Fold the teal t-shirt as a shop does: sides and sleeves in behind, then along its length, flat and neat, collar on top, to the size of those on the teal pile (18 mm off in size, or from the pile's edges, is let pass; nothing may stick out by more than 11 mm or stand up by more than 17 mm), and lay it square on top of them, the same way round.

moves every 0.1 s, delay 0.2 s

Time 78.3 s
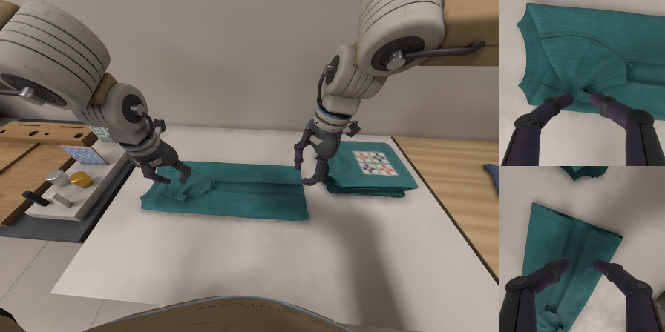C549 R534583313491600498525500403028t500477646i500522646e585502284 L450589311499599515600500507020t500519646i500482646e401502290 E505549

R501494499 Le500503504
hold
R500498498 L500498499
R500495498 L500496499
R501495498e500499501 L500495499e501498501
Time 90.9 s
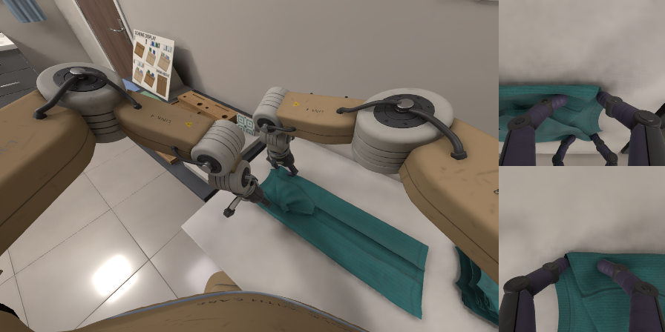C549 R531619345524593526578498437035t500476646i500527646e550536293 L507619315528591531422502563036t500527647i500474646e441533306 E505549

R504502496t500505500 L503502496t500495500i500504501
R504502496t500505500 L503502496i500503501
R505502496t500505500 L503502496t500495500i500503501
R505502495t500505500 L503502496t500495500i500504501
R505502496t500505500 L503502496t500495500i500504501
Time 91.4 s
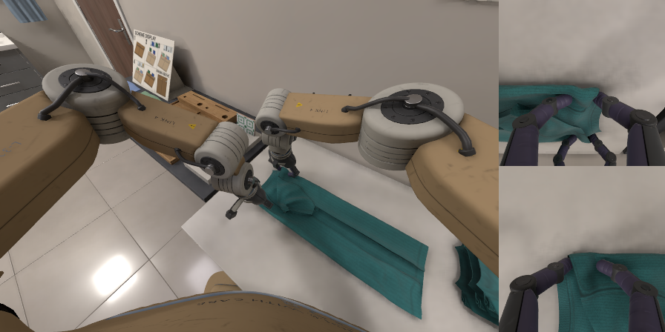C549 R532619344524593526578498437028t500482646i500526645e552535293 L508619314528591530422503563025t500522646i500481646e442533306 E505549

R504502496t500505500 L503502496t500495500i500504501
Rt500505500 Lt500494500i500504501
R503502497t500505500e500498500 L502503497i500504500
R503502497t500505500 Lt500494499i500505500
Rt500505500 Lt500493499i500505500
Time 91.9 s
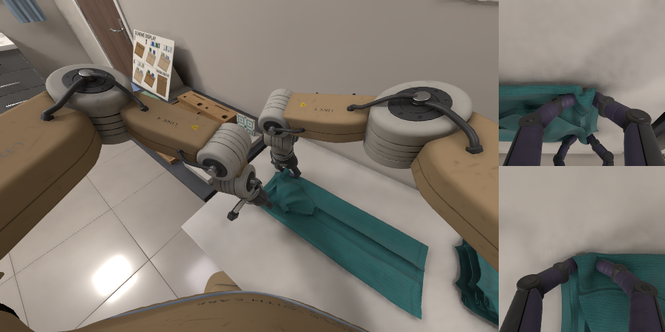C549 R533619343524594526578498437021t500488646i500526645e554534294 L509619313528591530422503563014t500516647i500487646e443533306 E505549

Rt500506500
Rt500506499 Lt500494499i500499500
Rt500506499 Lt500495498i500506498
Rt500508496i500489498 Lt500485493i500520491
Rt500516491i500475492 Lt500477487i500533481
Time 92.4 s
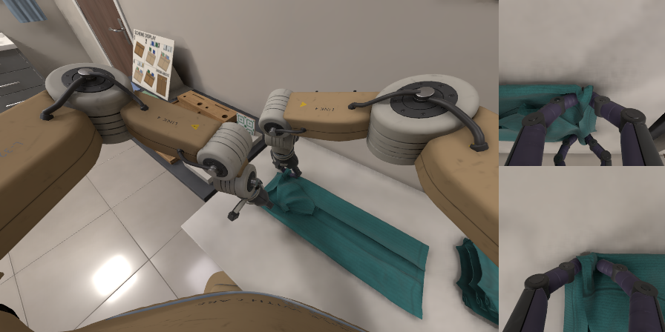C549 R533619343524594526578498437015t500495646i500526646e554532294 L510619313528591530422503563007t500512647i500489647e444533305 E505549

Rt500523484i500463483 Lt500475485i500535477
Ri500467484
Ri500468485 Li500533478
hold
R501498498 L500499498
R502494498 L501495498
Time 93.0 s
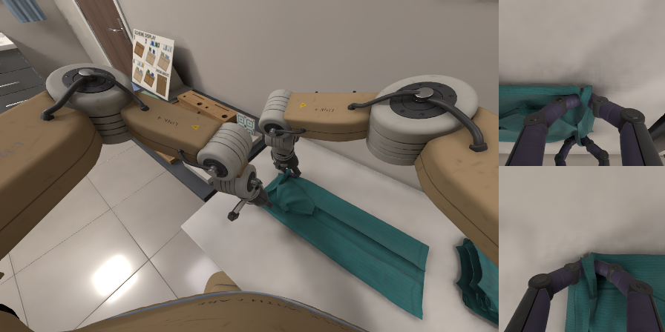C549 R533619343524594526578498437001t500502643i500519644e554533294 L510619313528591530422503563000t500509645i500492645e444533305 E505549

R502490497 L501491498
R502486497t500516490i500475489e501487499 L501487497t500480489i500528484
R501484497t500511495i500483495e499484498 L501484497t500486493i500519490
R501483498t500508496i500488497e501485498 L501483498t500489495i500515493
R502483498e501484497 L501483498
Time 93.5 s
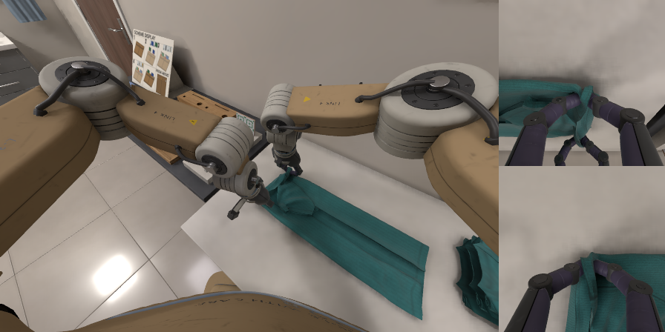C549 R534615342524594526578498437001t500501644i500519644e555530293 L510615312528591530422503563000t500509645i500492645e444531305 E505549

R502481498500500500500t500510495i500486495e500482496 L502481498
R502479497e500483496 L501479498500500501500
R501479497e501485496 L501479498501500501500
R501479498 L502479498
R501478498500500500500 L501478498
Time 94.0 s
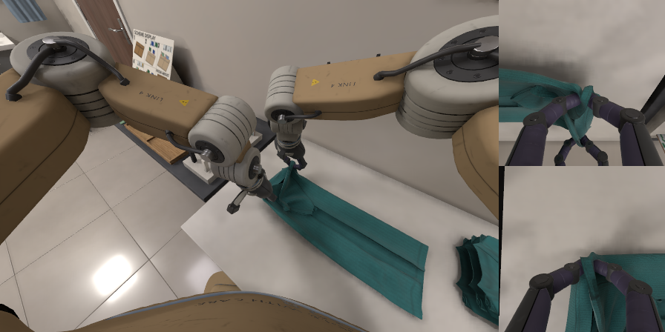C549 R535605341523594527578498437002t500501644i500520645e556519292 L510605312527591530422502563001t500509645i500492645e444524304 E505549

R502478498e500484494 L501478498
R502478498e500483493 L501478498500500501500e500482494
R501478498500500501500e500486494 L501478498e501477492
R501479498e500488495 L501479498e500478492
R501479498e498486493 L501479498
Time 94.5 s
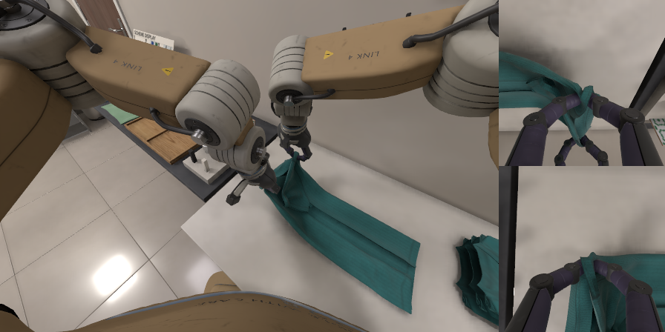C549 R535594341523594527578499437002t500501645i500520645e557510289 L511594311526591531422501563001t500509645i500492645e444515302 E505549

R501480498e497486492 L501480498
R501480498 L501480498
R501481498 L501481498e499483491
R501483498501500500500 L500482499501500501500e499480490
R501484498 L500484498e499486493
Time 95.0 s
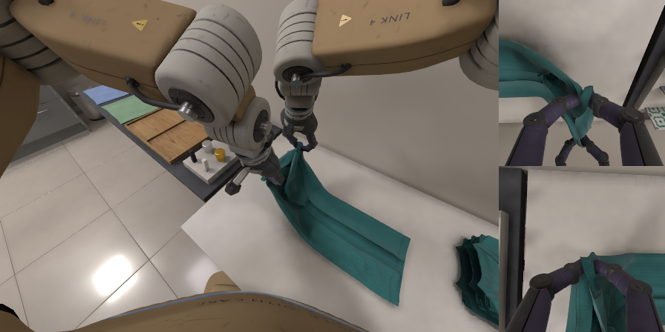C549 R535583341522594527578499437002t500501645i500520645e557502285 L512583311526591531422501563001t500509645i500492645e444506298 E505549

R501485498 L501486498
R501487498 L501487499
R500490498 L500490499
hold
hold
